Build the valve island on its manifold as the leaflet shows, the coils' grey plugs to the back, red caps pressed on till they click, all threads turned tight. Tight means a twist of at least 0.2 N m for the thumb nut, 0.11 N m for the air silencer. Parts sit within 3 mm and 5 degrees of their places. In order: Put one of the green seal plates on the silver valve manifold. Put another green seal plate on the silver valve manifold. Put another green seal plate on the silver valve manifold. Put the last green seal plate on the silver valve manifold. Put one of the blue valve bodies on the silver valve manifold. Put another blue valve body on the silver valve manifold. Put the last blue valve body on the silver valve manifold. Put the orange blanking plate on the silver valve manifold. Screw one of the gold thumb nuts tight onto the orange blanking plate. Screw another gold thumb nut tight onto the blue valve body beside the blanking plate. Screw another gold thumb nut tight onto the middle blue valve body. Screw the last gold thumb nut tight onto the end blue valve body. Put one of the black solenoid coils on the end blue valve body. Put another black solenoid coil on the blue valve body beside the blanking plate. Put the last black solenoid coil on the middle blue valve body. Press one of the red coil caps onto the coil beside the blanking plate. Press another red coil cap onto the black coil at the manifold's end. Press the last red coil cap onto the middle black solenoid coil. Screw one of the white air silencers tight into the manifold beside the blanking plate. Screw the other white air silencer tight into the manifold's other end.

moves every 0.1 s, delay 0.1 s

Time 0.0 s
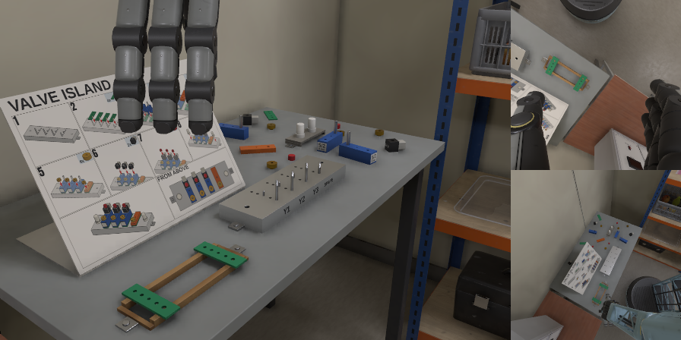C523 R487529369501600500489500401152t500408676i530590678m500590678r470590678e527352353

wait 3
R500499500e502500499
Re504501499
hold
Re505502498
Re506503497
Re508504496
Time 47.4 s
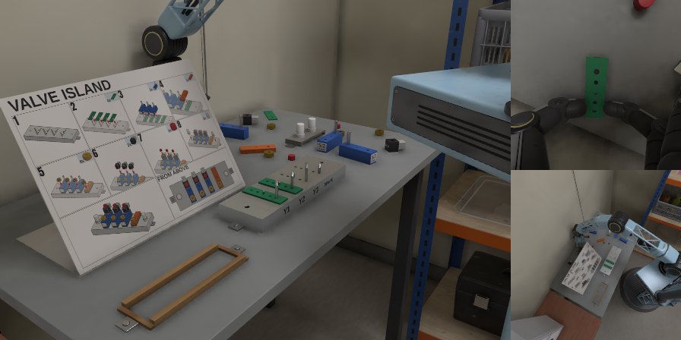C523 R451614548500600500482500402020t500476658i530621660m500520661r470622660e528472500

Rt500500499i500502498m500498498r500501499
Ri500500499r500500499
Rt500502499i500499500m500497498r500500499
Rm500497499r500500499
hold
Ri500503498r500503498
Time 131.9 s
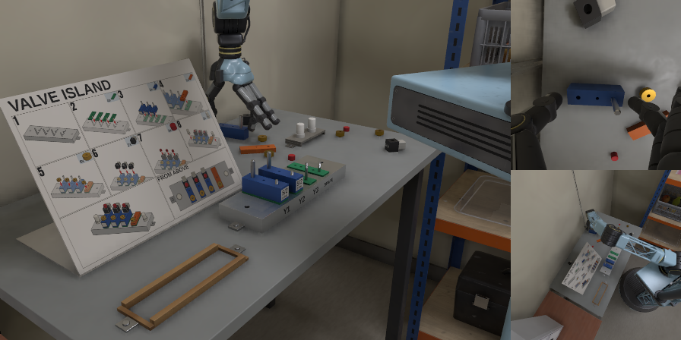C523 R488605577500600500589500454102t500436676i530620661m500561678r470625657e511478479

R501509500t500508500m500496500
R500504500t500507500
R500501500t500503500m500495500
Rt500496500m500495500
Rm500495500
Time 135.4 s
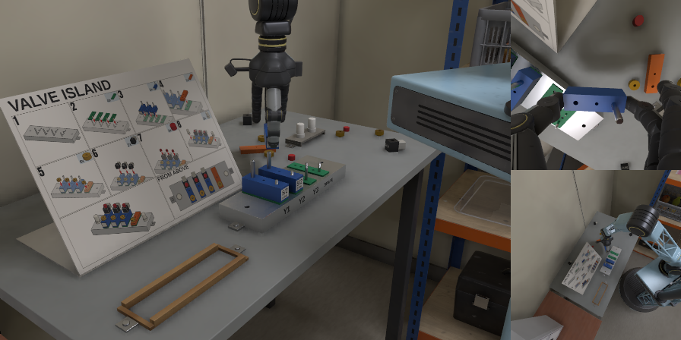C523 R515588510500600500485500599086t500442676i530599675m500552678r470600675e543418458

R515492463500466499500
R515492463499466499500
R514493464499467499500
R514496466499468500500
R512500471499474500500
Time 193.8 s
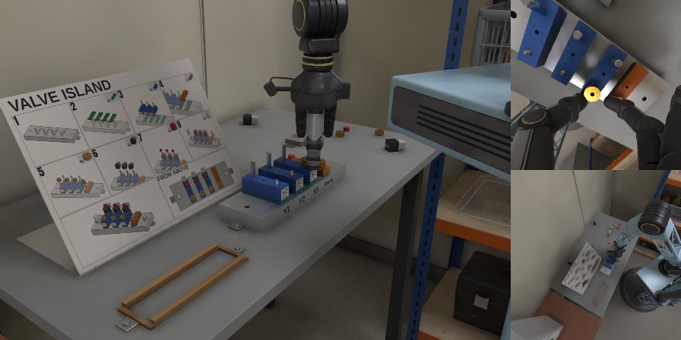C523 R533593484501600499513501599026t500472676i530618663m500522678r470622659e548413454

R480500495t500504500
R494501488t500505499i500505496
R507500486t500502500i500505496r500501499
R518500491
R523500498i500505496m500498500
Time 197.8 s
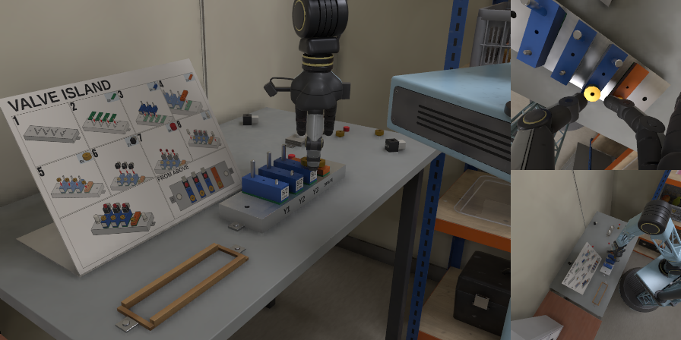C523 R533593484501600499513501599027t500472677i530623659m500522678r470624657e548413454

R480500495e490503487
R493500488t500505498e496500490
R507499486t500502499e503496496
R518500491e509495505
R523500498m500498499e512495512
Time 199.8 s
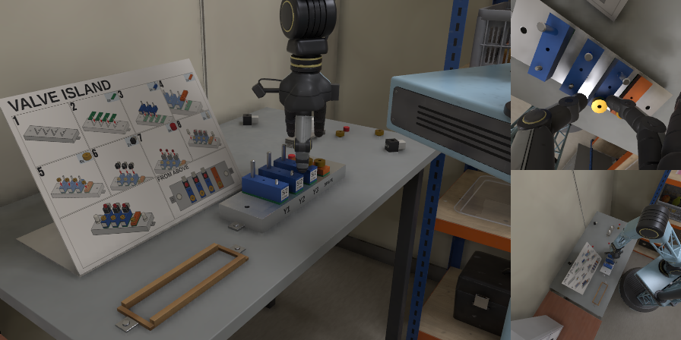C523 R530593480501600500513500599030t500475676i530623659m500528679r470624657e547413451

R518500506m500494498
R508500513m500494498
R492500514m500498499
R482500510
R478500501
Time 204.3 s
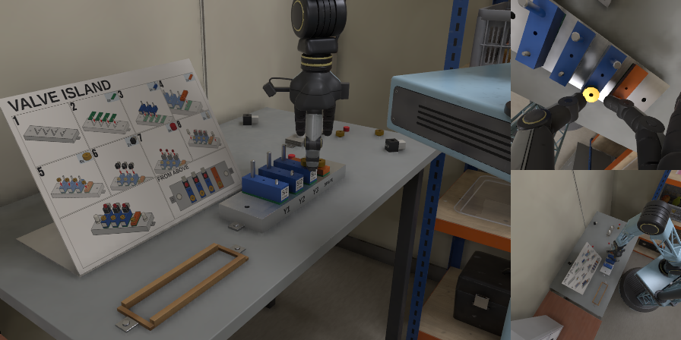C523 R532593484501600499513501599028t500471677i530623659m500522678r470624657e548413454

R480500496e489503487
R493501488t500506498e496500490
R507500485t500503499e504497496
R518500491t500501500e510494505
R523500498e512494512
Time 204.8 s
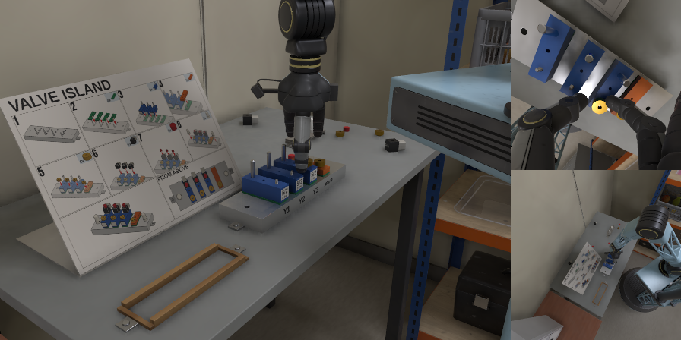C523 R530593480501600500513500599029t500475676i530623659m500528679r470624657e547413451

R518500506m500494498e510497514
R508499512m500494499e505500510
R493500514m500498500e496503502
R483500510e489506494
R478500502t500501499m500501500e488505488
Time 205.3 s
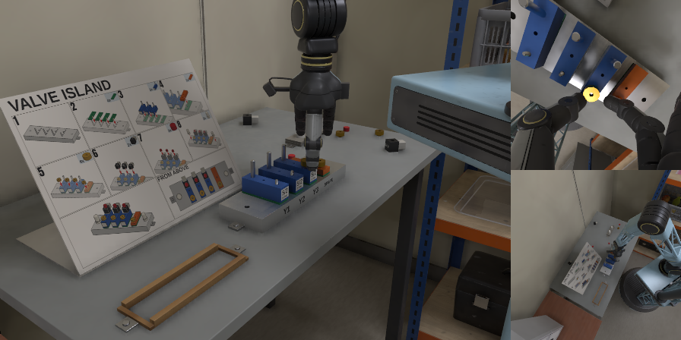C523 R532593484501600499513501599028t500471677i530623659m500522678r470624657e548413454

R480500496e489503487
R493501489t500506498e496500490
R506500486t500503499e503496496
R518500490t500501500e510495505
R523499498e512494512
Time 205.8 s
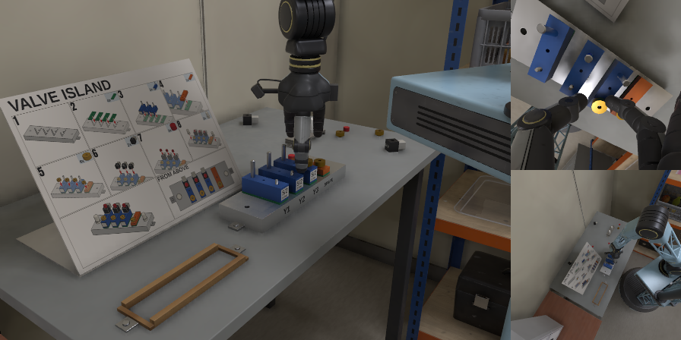C523 R530593481501600500513500599029t500475676i530623659m500528679r470624657e547413451

R519500506m500494499e510497514
R508500512e505500511
R492500514m500498499e496504502
R482500510e489505494
R478500502m500501500e488505488
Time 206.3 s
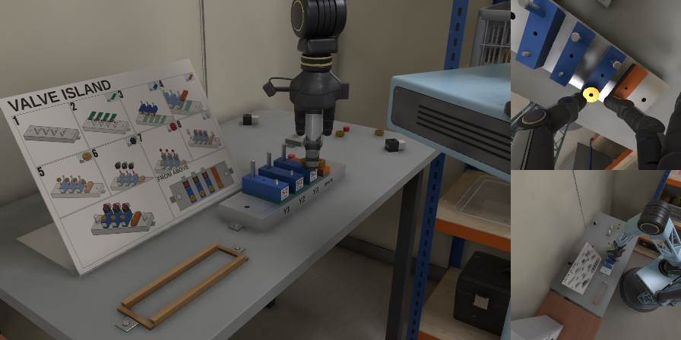C523 R532593484501600499513501599028t500471677i530623659m500522678r470624657e548413454

R480500495t500505499e490503487
R494500488t500506498e496500490
R507499486t500503499e503496496
R518500491t500501500e509495505
R522500498e512495512
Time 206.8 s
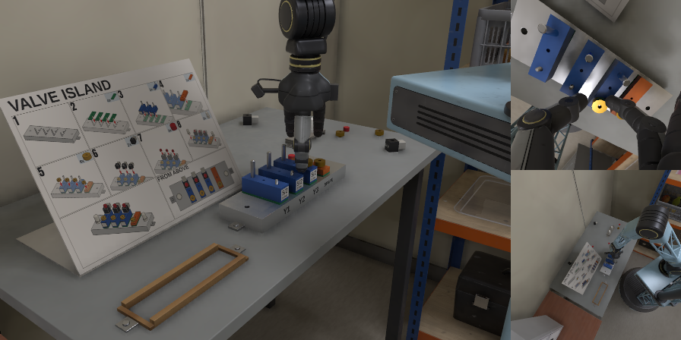C523 R530593481501600500513500599029t500475676i530623659m500528679r470624657e547413451

R518500506t500499500m500494499e510497514
R508500512m500494499e505500511
R493500514m500498500e496504502
R483500510e490506494
R480500501m500501500e489504489
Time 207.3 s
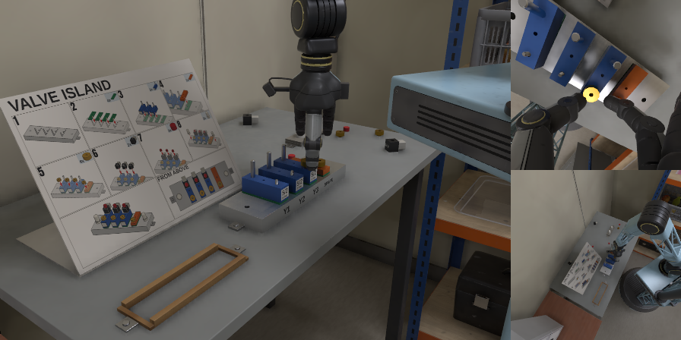C523 R532593484501600499513501599028t500471676i530623659m500522678r470624657e548413454

R484500496t500505499e491503489
R492500494t500506499e495501492
Re499500497
Rt500501500
hold
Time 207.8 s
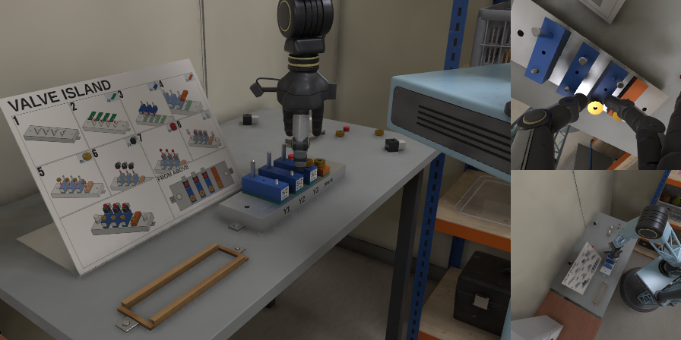C523 R528593483501600500513500599024t500475676i530623659m500523678r470624657e546414451

hold
R503500494
R507500489
R515500491
R521500498
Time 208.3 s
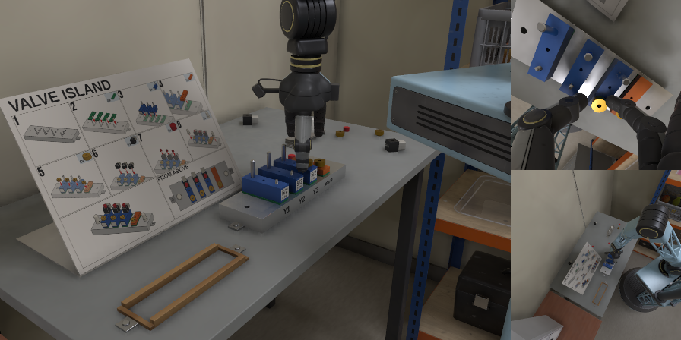C523 R530593480501600500513500599030t500475676i530623659m500529679r470624657e547413451

R518500507m500493498
R508500513
R493500514m500498500
R483500510
R478500502
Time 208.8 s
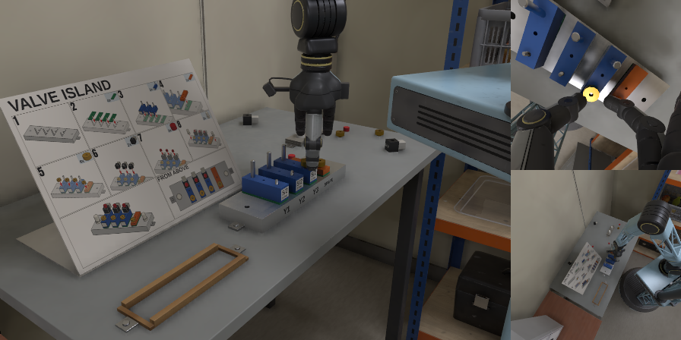C523 R532593484501600499513501599028t500471677i530623659m500522678r470624657e549413454

R480501495m500501500e489504486
R493501489t500506499e495500489
R506499486t500503499e503496495
R518499491500500501500t500501500e510494505
R523500498e512495512
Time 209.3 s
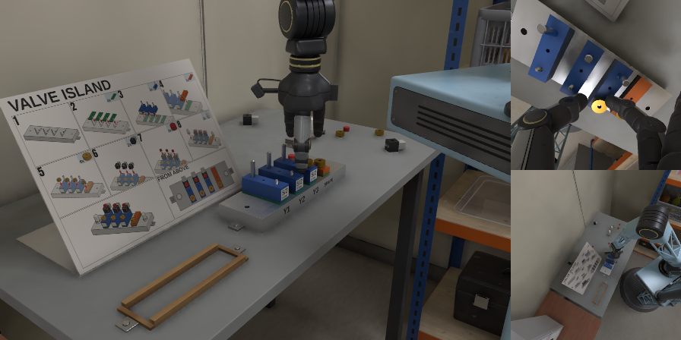C523 R530593481500600500513500599029t500475676i530623659m500528679r470624657e547413451

R518500506m500494499e510497514
R507500512m500494499
R492500514m500498500
R483500510
R478499502m500501500
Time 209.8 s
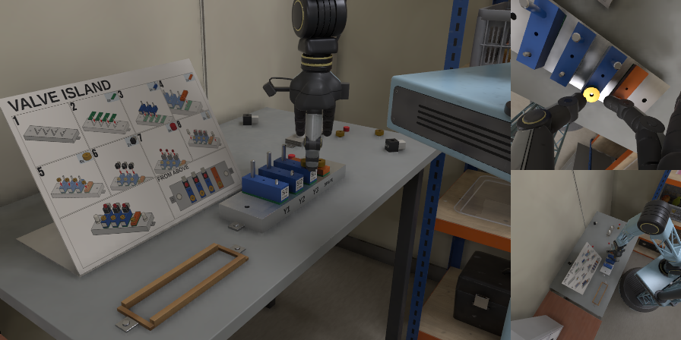C523 R532593484500600499513501599028t500471677i530623659m500522678r470624657e548413454

R480501496
R493501489t500506498
R507500486t500503499
R518499490t500501500
R522500498
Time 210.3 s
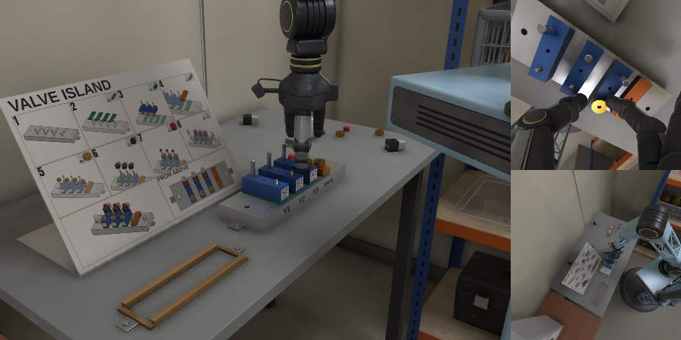C523 R530593480500600500513500599029t500475676i530623659m500528679r470624657e547413451

R518500506m500494499
R508500512m500494499
R493500514m500498500
R483500510
R478499502m500501500
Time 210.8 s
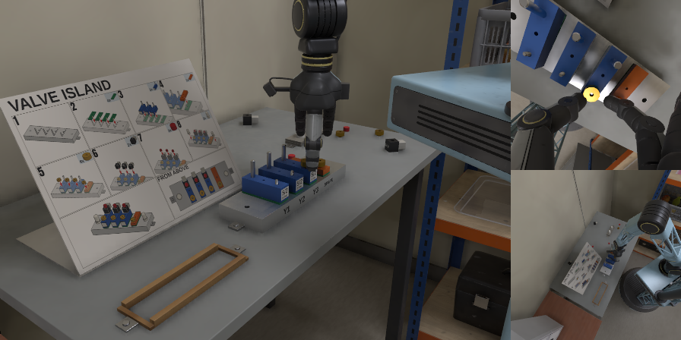C523 R532593484500600499513501599028t500471677i530623659m500522678r470624657e549413455

R480500496
R493500489t500506498
R506500486t500503499
R518499490t500501500
R523500498
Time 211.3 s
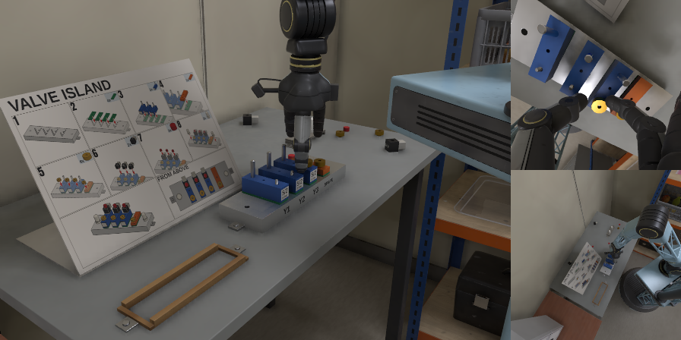C523 R530593480500600500513500599029t500475676i530623659m500528679r470624657e548413451

R518500506t500499500m500494498
R507500512
R492500514m500498500
R483500510
R481500502
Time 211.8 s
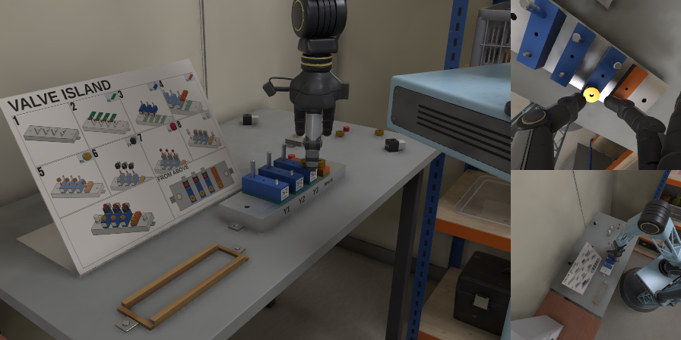C523 R532593484500600499513501599029t500470677i530623659m500523678r470624657e549413455

R485500496501499500500m500502500
R498499494501494500500
R508498494500487500500
R510499498500479500500t500501500
R505500500500474500500m500499500
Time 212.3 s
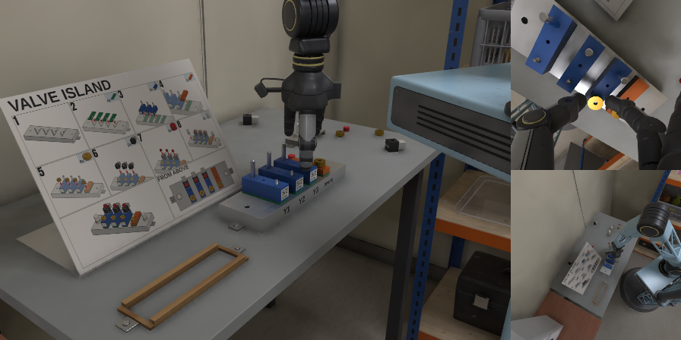C523 R531592482500600500496500600027t500474676i530623659m500524678r470624657e549412454

R500501500500476500500
R500502499500482500500
R501502500500490500500
R500501500
hold
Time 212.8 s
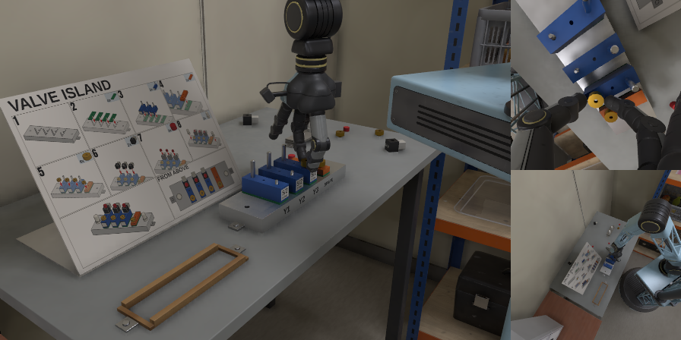C523 R531593482500600500469500595026t500474676i530623659m500523678r470624657e550412457

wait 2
Rt500504500m500497500
R500500500500501500500t500506500m500495500
hold
R500500500500502500500t500506498m500493498
R500501500500507500500t500517493i500499501m500476489r500495504
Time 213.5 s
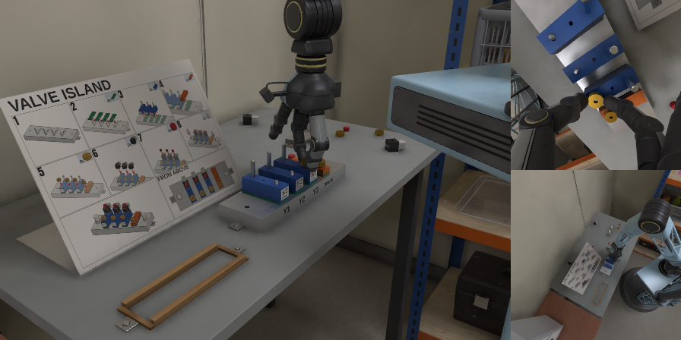C523 R531593482500600500471500596021t500477677i530623659m500521679r470624657e550412457

R500502500500514500500t500527487i500495504m500461479r500493506
R500501500500526500500t500530485i500491507m500457475r500492506
R500500500500537500500t500530485i500491507m500457475r500492506
R500500500499544500500i500492506m500457476r500492506
R500500500499544500500i500492505r500492505
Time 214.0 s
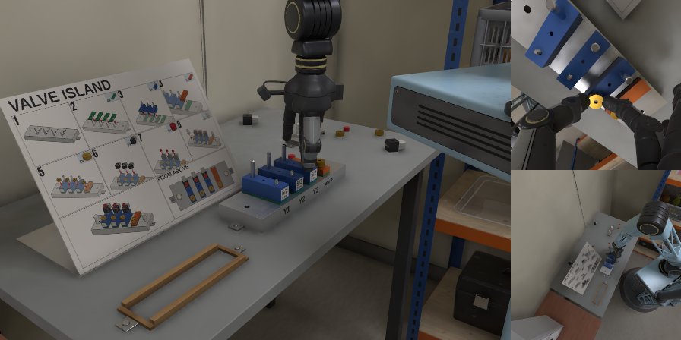C523 R531593482500600500511500599016t500479675i530614666m500519677r470615665e547413453

R500500500500536500500t500529486i500493505r500492505
R500500500500528500500i500493504r500492505e491503486
R500500500500524500500i500494503r500492505
R500500500500522500500i500498501r500492505
R500500500500514500500i500496502r500493503
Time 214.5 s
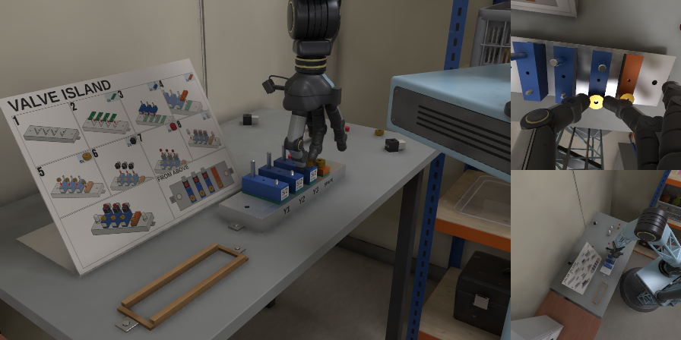C523 R531593482500600500562500578016t500479675i530603673m500519677r470602673e543415446

hold
hold
Ri500497501r500498501
hold
Ri500497501
Ri500496501
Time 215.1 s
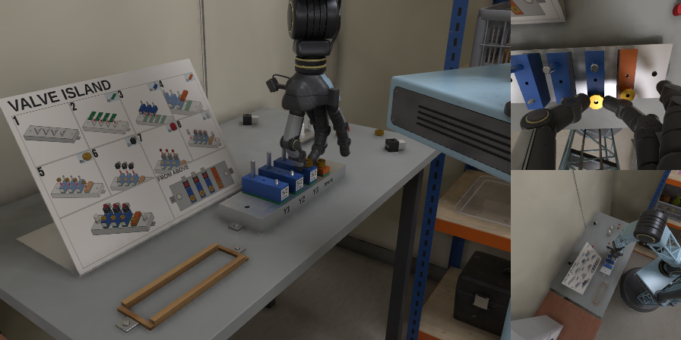C523 R531593482500600500568500573016t500479675i530595676m500519677r470595676e543415446

hold
Rt500524489i500499501m500465482
R500499500t500509497i500502500m500485495
Rt500499500i500502499m500499500
R501498500m500501500
R501497500
R502491502t500500499
R504484506500499500500m500500499
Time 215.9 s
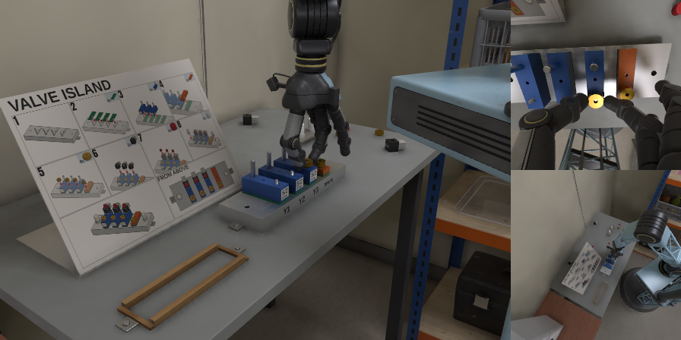C523 R531593482500600500568500573021t500477676i530596675m500521678r470595676e544414445

R512485519500493500500t500496500i500502499m500504500r500502499
R521491532500487500500t500493500i500515492m500507500r500515492
R528498544500484500500t500493501i500520488m500506501r500517491e512500532
R530501546500483500500m500504501r500516490e512502536
R530503545501482500500i500513491r500516489
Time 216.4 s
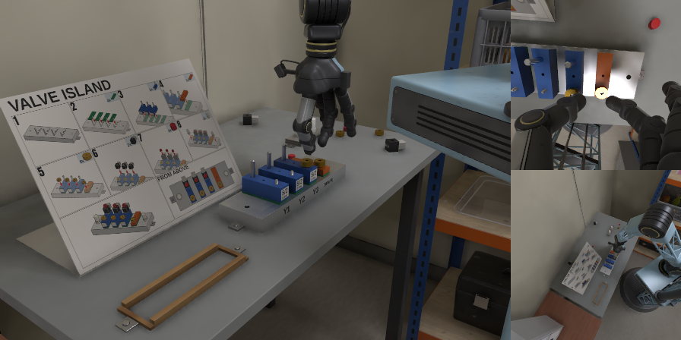C523 R539588496500600499555501584032t500471676i530612667m500527678r470609669e551412455

R529503545501482500500i500509493r500513490
R530503546500482500500i500507494m500501500
R530503547500482499500r500503497
R531504548501481500500i500503498r500504497
R531503547501481500500
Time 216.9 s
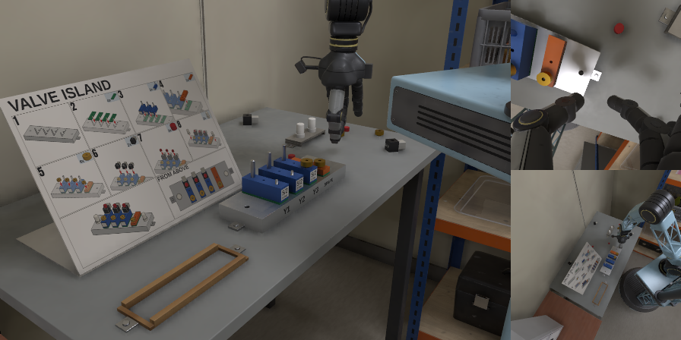C523 R554589519500600499525501597035t500470676i530623658m500528678r470622660e560414475

R531503547501482500500r500503497
R531503547500482500500r500501499
R531504547500481500500
R532503548501481500500
R531503547501482500500
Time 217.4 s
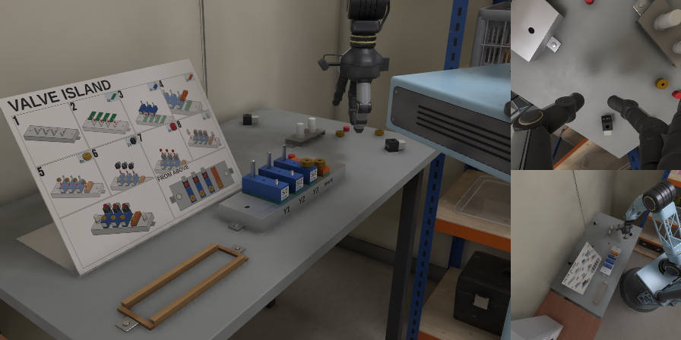C523 R570591542500600499491501600035t500470676i530625657m500528678r470625657e573419492

R531503547501482500500
R530504547500482500500e522514528
R531505547501481500500
R529509545501482500500
R527514541501483500500
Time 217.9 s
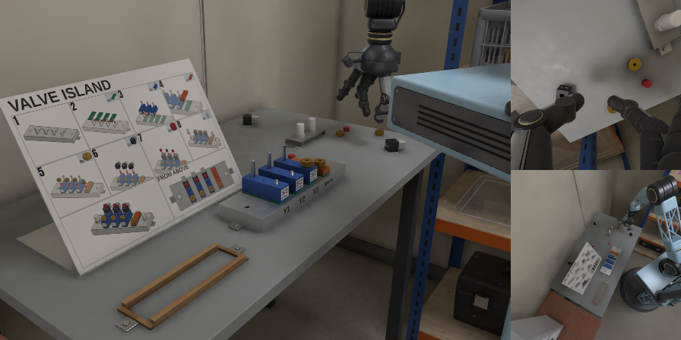C523 R585594566500600499460500592035t500470676i530625657m500528678r470625657e585427507

R519518530501488500500
R511519517501493500500
R504513506
R501506502501499500500
hold
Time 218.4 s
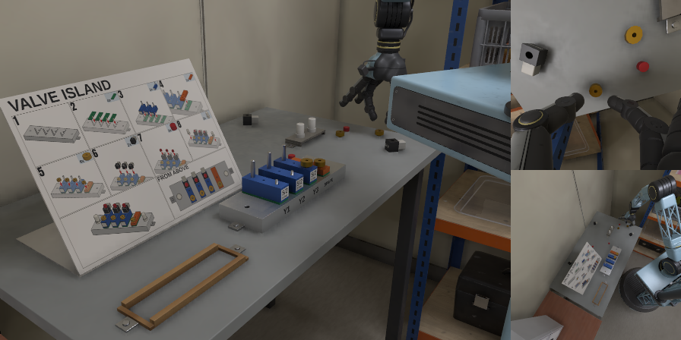C523 R592601577500600500446500584035t500470676i530625657m500528678r470625657e590434515

hold
hold
R500505499
R499511498
R499515499
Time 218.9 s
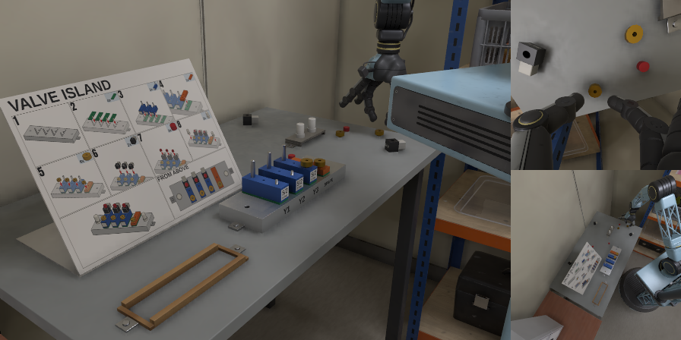C523 R592603577500600500446500584035t500470676i530625657m500528678r470625657e590435516

R499514500
R500513500
R501511500t500502500m500498500
R501508500t500505500m500495500
R500504500t500505500
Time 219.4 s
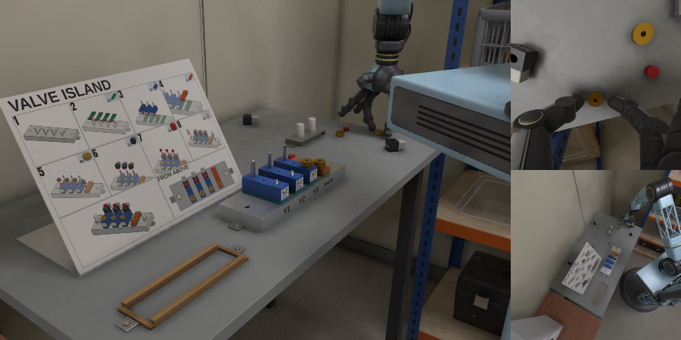C523 R591609577500600500446500584034t500470676i530625657m500528678r470625657e590439520

Rt500505500m500495500
Rt500505500m500495500
Rt500505500m500495500
R500503500t500506500m500495500
Rt500501500m500499500
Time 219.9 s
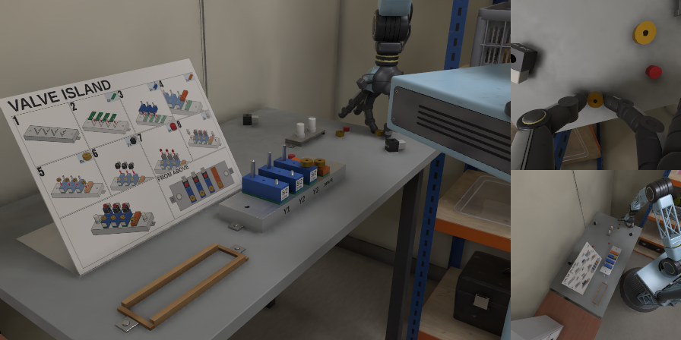C523 R591609576500600500446500584023t500474676i530625657m500521679r470625657e589439519

Rt500504499i500499501m500495498r500499501
Rt500506497i500496504m500490496r500493506
Rt500509497i500491507m500488495
Ri500491507m500489496r500492506
Ri500492506r500492506
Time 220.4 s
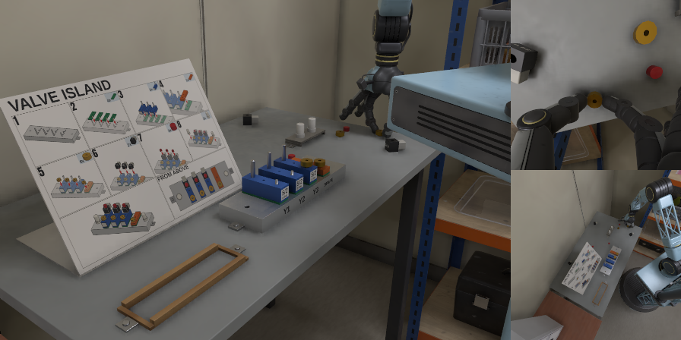C523 R591609576500600499446500584021t500475676i530617664m500519677r470618663e589439520

Ri500492506r500492506
Ri500492505r500492505
Ri500492505r500492505
Ri500492505r500492505
Ri500492505r500492505
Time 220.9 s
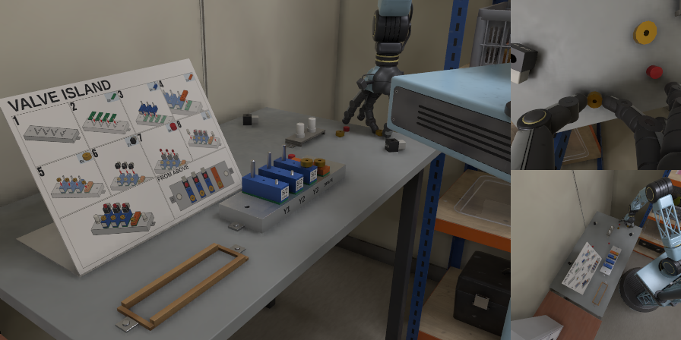C523 R591609576500600500446500584021t500475676i530605671m500519677r470606671e589439520

R499497500i500493504r500492504
R498488499
R493477491500494500500r500496502
R487470479500483500500i500498500r500496502
R479472467500472500500t500505499m500493498r500497501
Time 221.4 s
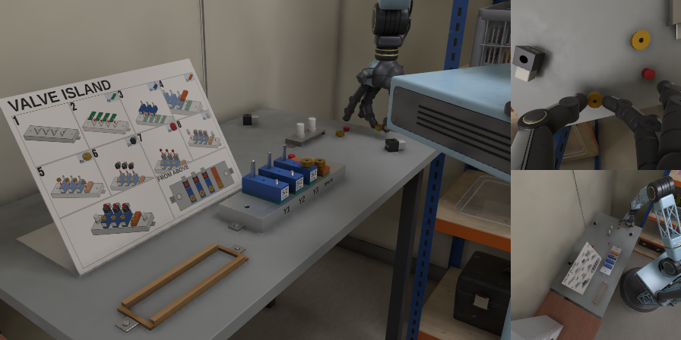C523 R589602573500600500438500579020t500476676i530598675m500519678r470597676e590432514

R475477461500466500500t500506498i500498501m500492497
R472484458500464500500t500507498i500498501m500490497
R471488457500464499500t500508497m500489496
R471491456499463499500e492483479
R471492456499463500500e493485480
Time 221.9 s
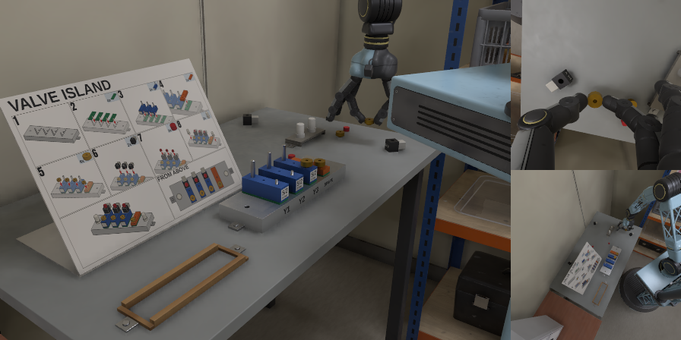C523 R575593552500600501404500528020t500476675i530595676m500520678r470595676e589420502

R471493455499464500500i500499500e494486481
R471493455500464500500
R471493456500464500500
R471494456499464500500
R471494456499464500500
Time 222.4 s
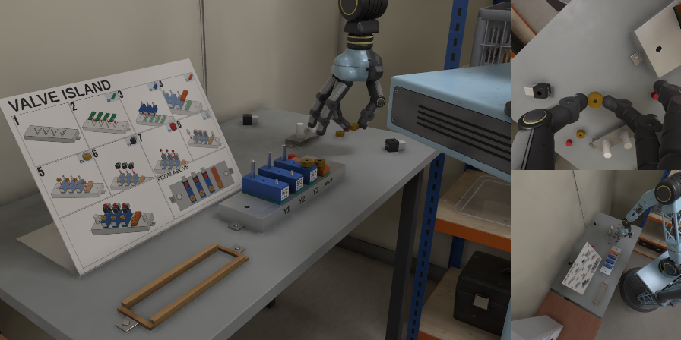C523 R561590530500600500406500465020t500476675i530594676m500520678r470595676e586414492

R471494455500463500500
R471493455500463500500
R471493455499464500500
R471493456499464500500
R471493456500464500500
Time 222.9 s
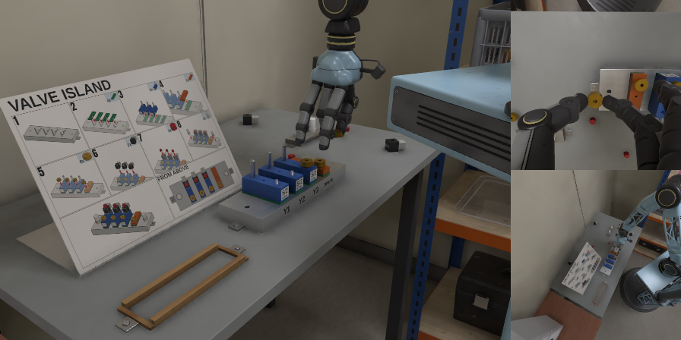C523 R546587508500600500446500416020t500476675i530594676m500520678r470595676e581409483

R471493455500464500500
R471494455499464500500
R471494456499463500500
R471495456499463500500e487498486
R471498456500464500500e483501487
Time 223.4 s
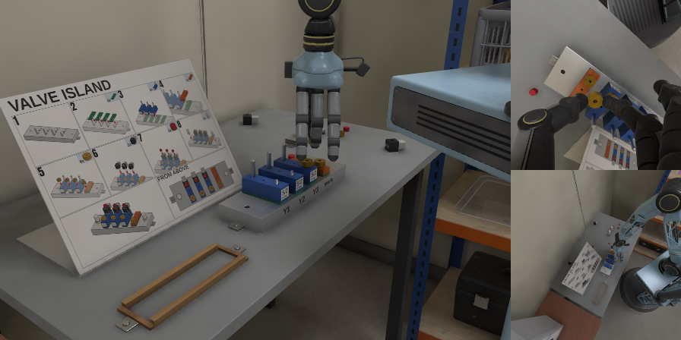C523 R532584485500600500508500400020t500476675i530594676m500520678r470595676e575407474

R472504458500466500500e479505491
R479510467499473500500e478509497
R487515479499483500500e477511500
R494515490499492501500
hold
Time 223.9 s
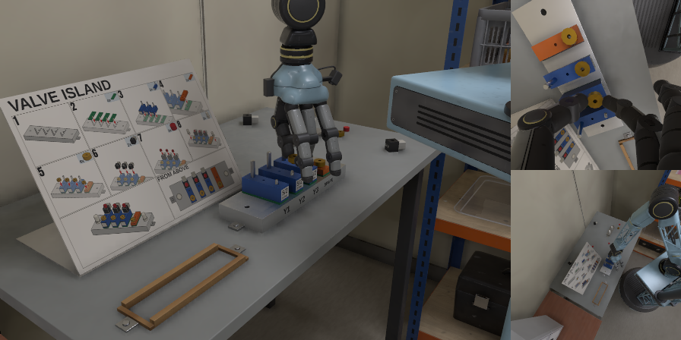C523 R523589471501600500546500411020t500476675i530594676m500520678r470595676e564411472

hold
Rt500505499m500492497
R500500500t500503499i500504498m500495498r500504499
Ri500508497r500507497
R499501500t500503499i500509496r500508496
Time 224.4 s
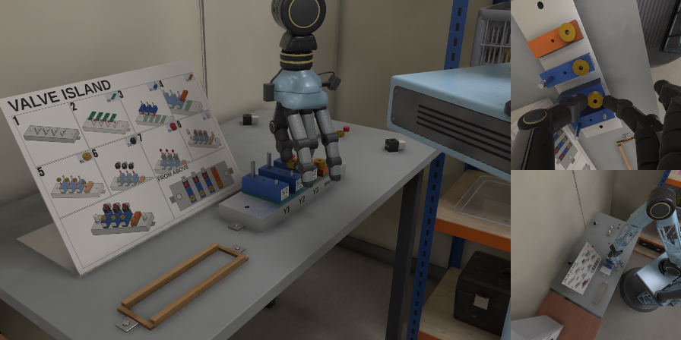C523 R523589471500600499547500411021t500475676i530598675m500520678r470598675e563411472

R499502501499501499500i500507496r500507496
R499504501
R500505501i500504498r500504498
R500505499
R500504499
